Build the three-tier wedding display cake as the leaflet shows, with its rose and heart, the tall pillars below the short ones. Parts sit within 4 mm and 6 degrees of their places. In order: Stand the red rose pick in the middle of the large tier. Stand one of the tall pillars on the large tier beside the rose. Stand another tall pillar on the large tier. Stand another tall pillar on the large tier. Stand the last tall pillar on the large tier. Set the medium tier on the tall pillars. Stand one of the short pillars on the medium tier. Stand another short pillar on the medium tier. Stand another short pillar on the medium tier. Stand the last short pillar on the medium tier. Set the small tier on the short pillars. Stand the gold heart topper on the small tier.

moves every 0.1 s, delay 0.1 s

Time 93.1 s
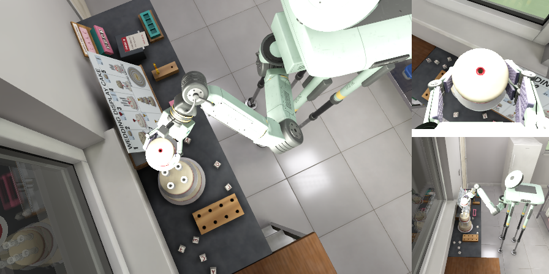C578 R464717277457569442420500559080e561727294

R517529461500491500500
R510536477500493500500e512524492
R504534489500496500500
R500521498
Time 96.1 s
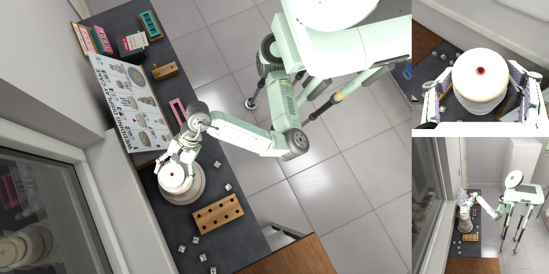C578 R470738264463568437413500550090e570741290

R500491500500500500511
R500476501
R499465510500502500482
R497461525500505500500
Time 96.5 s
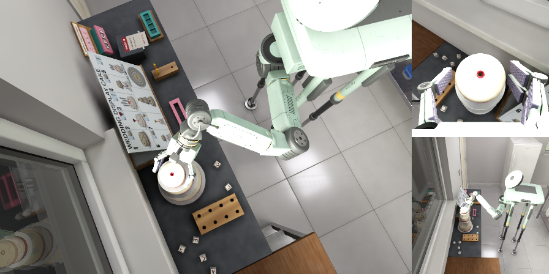C578 R470732264463569437413500550101e569739291

R494472540500507499500
R493489549500507499500e495481507
R492505554501507500500e500485506
R492514556501507500500e498490504
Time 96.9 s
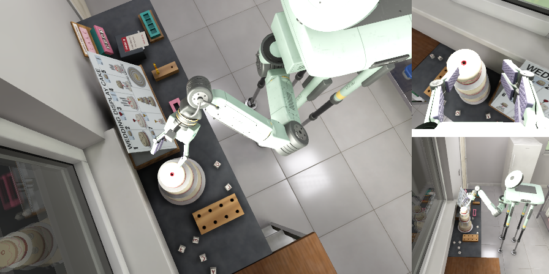C578 R467723281458569441418500558074e566730293

R491519553501507499500e492497501
R490523553501508499500e487502499
R491526551501508499500e485505498
R491527550501508499500
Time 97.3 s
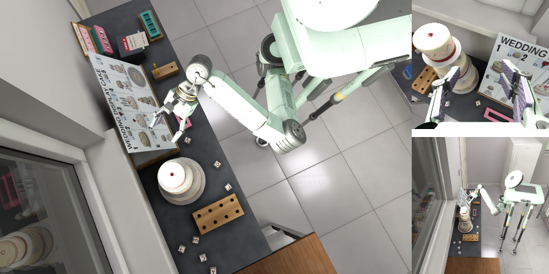C578 R464731303453569446425500566074e563728294

R491529550501508499500
R491529549501507499500
R491530549501507499500
R491529548501508500500
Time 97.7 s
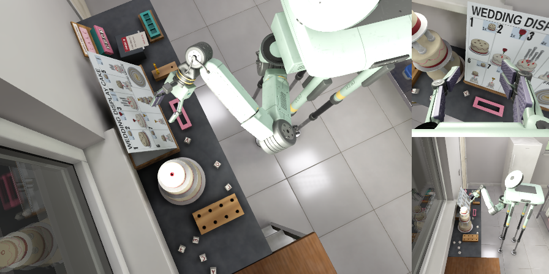C578 R460743324448570451432501573074e555729294

R491531549501508500500
R491530548501507499500
R491531549501507499500
R491530548501507499500e463502510
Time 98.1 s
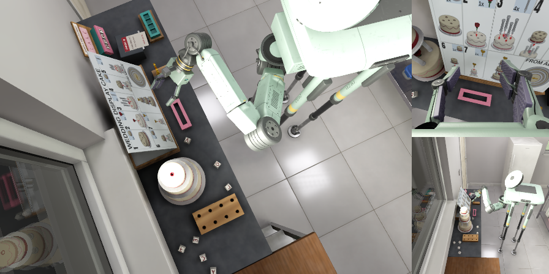C578 R456756344444571457440501580074e544728296

R491531549501507499500
R491531549501507499500
R491530548501507500500e458503519
R492529547501506500500e455511520
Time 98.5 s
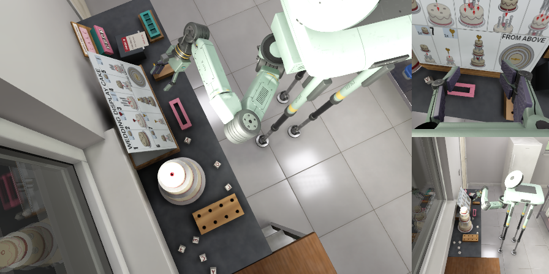C578 R453769364441572463448501585074e527728303

R492530548501506500500e454511525
R491532549501505499500
R492529545501505499500
R493525539501504500500
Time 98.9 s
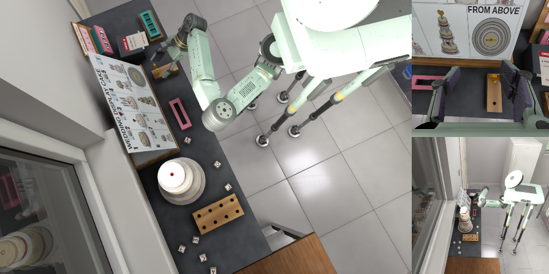C578 R449781384439572468454500589074e508731313

R495517528501503500500
R498508514
hold
hold
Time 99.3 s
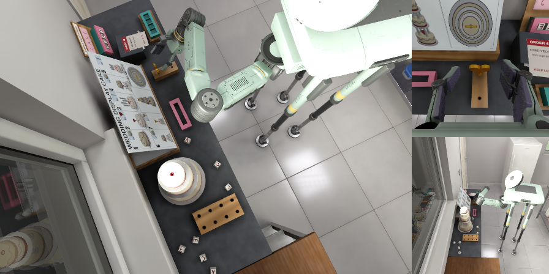C578 R447787393438572471457500590074e498733322

hold
hold
R493509497
R486519494
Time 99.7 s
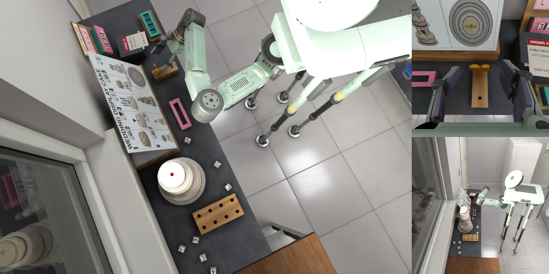C578 R447787393438573471458500591074e498733322

R483527491
R485528492
R491525495
R497520498
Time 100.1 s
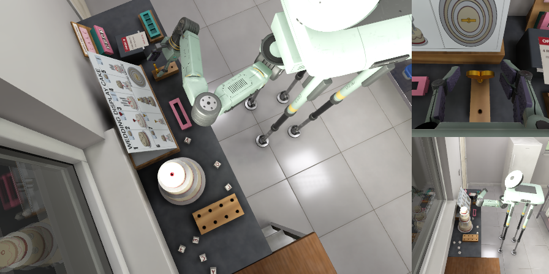C578 R441798390438573471457500590074e497738321

R500511500
hold
hold
R500500500500500500468
hold
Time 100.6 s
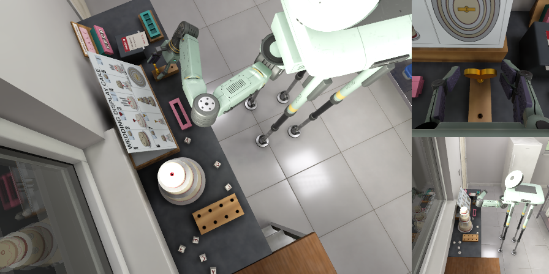C578 R441802390438573471457500590074e497741321

hold
hold
hold
hold
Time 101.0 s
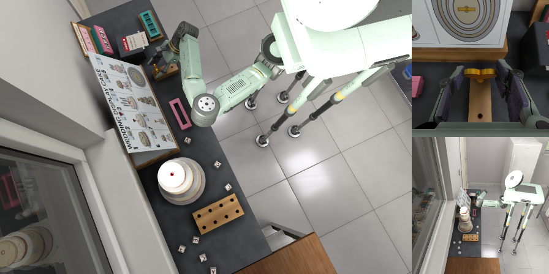C578 R441802390438573471457500590053e497741321

hold
hold
hold
hold
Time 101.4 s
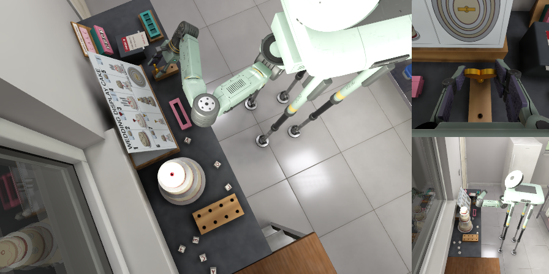C578 R441802390438573471457500590052e497741321

R500483500
R500465499
R502451495
R503446489
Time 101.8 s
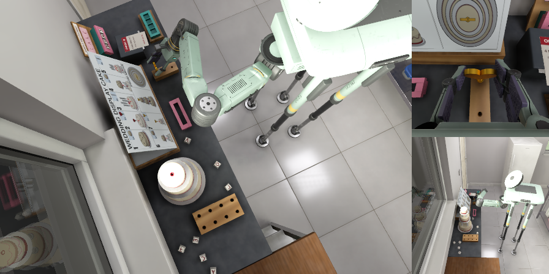C578 R441795390438573471458500591052e498738320

R505447479
R506451469
R508457461
R509460457
